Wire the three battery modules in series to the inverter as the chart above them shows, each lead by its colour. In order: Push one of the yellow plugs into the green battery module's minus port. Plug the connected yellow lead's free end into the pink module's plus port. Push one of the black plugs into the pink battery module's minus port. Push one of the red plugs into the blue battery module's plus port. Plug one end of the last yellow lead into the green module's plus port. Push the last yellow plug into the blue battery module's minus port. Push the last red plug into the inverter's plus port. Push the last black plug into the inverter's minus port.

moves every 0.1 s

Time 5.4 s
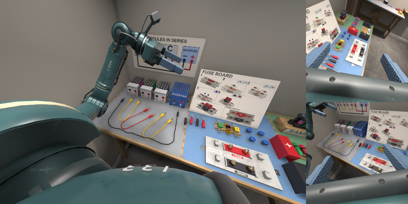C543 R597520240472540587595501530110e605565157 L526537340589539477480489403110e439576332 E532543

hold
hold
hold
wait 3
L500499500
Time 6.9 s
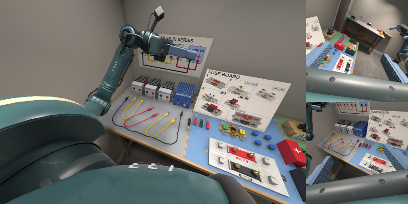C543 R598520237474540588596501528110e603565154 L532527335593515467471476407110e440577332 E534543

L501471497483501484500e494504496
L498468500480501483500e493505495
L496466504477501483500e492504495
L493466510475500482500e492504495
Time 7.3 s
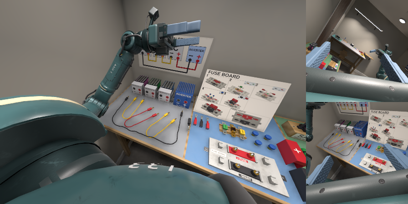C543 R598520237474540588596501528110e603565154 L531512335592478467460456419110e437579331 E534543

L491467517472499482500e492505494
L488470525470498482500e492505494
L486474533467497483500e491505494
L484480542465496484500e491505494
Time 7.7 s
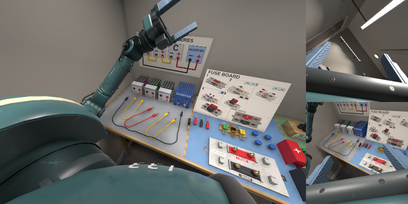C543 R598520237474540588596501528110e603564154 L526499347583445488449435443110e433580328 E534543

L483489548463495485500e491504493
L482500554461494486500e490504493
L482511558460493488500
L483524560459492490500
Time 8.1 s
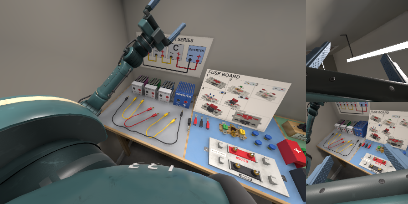C543 R598520237474540588596501528110e603564154 L520500367572436525441424475110e429582326 E534543

L483536559458491491500e491503493
L483549555457490493500e492504492
L483560549458490496500e491503493
L483569541458489499500e490502494
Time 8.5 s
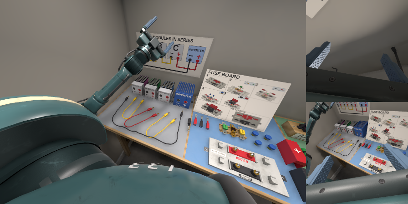C543 R598520237474540588596501528110e602564154 L512523392559464572434427518110e424583323 E534543

L483576532459489501500
L483580521459489502500
L481582510461489504500
L478579500462490505500
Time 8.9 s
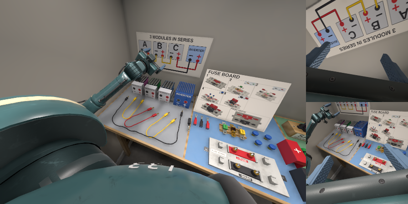C543 R598520237474540588596501528110e603564154 L504557399546514588431443545110e420583320 E534543

L468571498463488502500e492501493
L459559497464485498500e493503492
L456551492466485497500e494504492
L459543486468486497500e493503492
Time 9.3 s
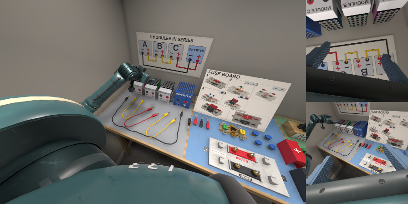C543 R598520237474540588596501528110e603564154 L487581396530556577420471553110e417584317 E534543

L465537482471487498500e494502493
L469531480474489498500e495501494
L474526479478491499500e495502494
L478520479481493499500
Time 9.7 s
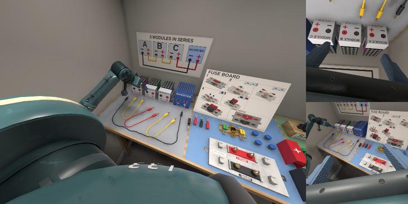C543 R598520237474540588596501528110e602565154 L475594388522580556412491547110e414586313 E534543

L482516481484494499500
L486511485487495500500
L490508488490497500500
L494504492493498500500
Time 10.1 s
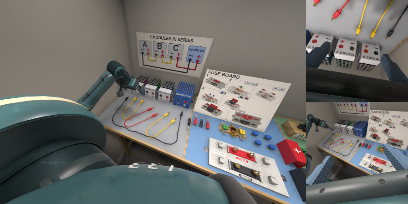C543 R598520237474540588596501528110e602565154 L469598381519588543409500542110e412586312 E534543

L497502496
hold
hold
hold
L503511509501501500460
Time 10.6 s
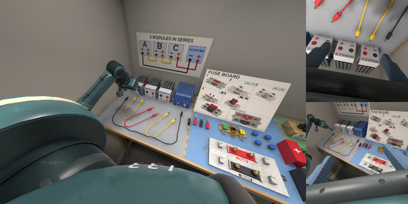C543 R598520237474540588596501528110e603564154 L469598381519589541409500542110e412585312 E534543

L507523518502501499460
L510534525502501499460
L512539529503501498460
L512543528503501498460
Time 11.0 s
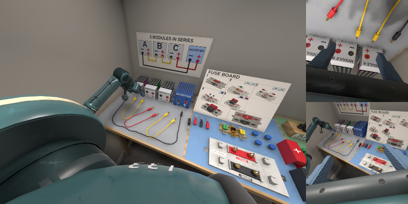C543 R598520237474540588596501528110e603564154 L473611390521588543410500543083e417589312 E534543

L510543524503501499460
L507536516502501500460
L504525508501500500461
L502513503
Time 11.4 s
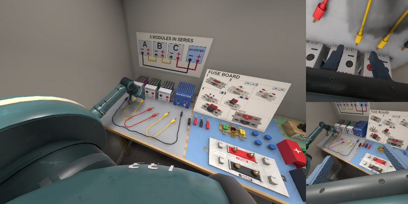C543 R598520237474540588596501528110e602564154 L476626398522586545410500544051e422593312 E534543

hold
L500501500
hold
hold
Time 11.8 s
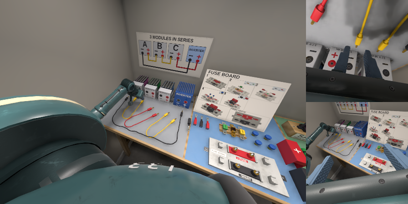C543 R598520237474540588596501528110e603564154 L476627398522586546410500544031e423593312 E534543

hold
L501509504
L502518508
L503520508
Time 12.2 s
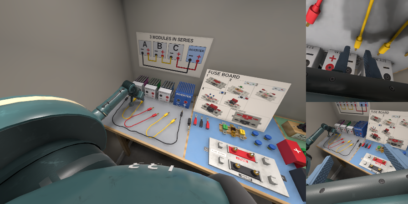C543 R598520237474540588596501528110e603565154 L476631399522586545410500544031e424594312 E534543

L502517506
L502514504
L501512503
L501508502
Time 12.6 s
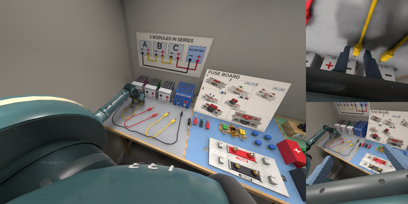C543 R598520237474540588596501528110e603564154 L477638402522586546410500544031e427595312 E534543

hold
hold
hold
L500500499500501500469
hold
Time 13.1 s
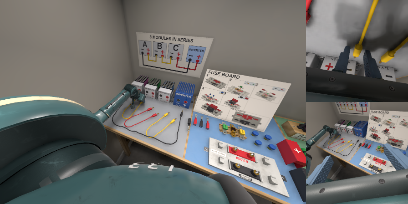C543 R598520237474540588596501528110e603564154 L477638402522586546410500544025e427595312 E534543

L500500500500500500500
hold
hold
hold
L500494500
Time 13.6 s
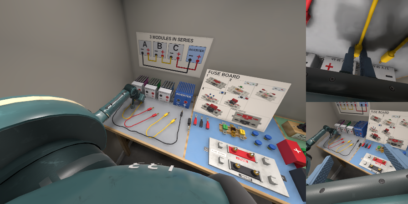C543 R598520237474540588596501528110e603564154 L477638402522586546410500544014e427595312 E534543

L500482500
L504472502500499500500
L510470505500497500500
L513476508499496500500
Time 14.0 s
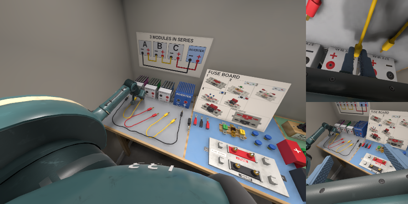C543 R598520237474540588596501528110e603565154 L479629403521586546409500543014e428593315 E534543

L512486511
L507494510
hold
L501500501501500500500
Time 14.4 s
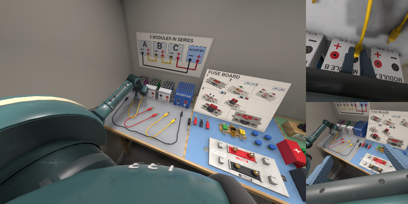C543 R598520237474540588596501528110e602564154 L482625406520587546409500541014e432591319 E534543

hold
hold
L501501503
L502501507501499500500
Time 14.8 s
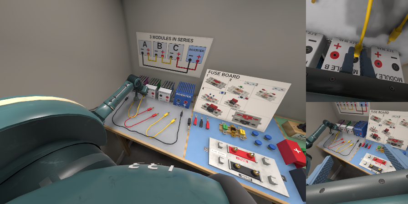C543 R598520237474540588596501528110e603564154 L483625406520586546409500540014e432591319 E534543

L504500509
L504500510501500500500
L504500511501500499500
L505500512502500499500
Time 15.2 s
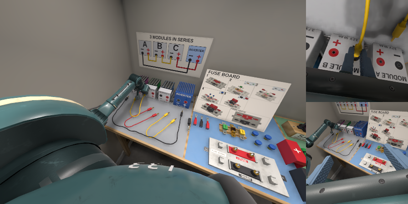C543 R598520237474540588596501528110e603565154 L484625410520586547408500540014e435591321 E534543

L506500513502500499500
L506500513502500499500
L506500512
hold
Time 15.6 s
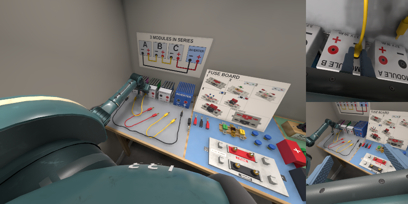C543 R598520237474539588596501528110e603565155 L486625414520586548408500540014e438590323 E534543

hold
hold
hold
hold
L504500509
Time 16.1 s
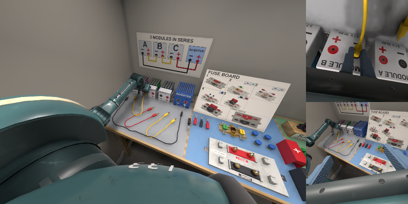C543 R598520237474539588596501528110e603565155 L486625414520586547408500540014e438589323 E534543

L505500510503500498500
L505500511
hold
hold
L503500505502500499500
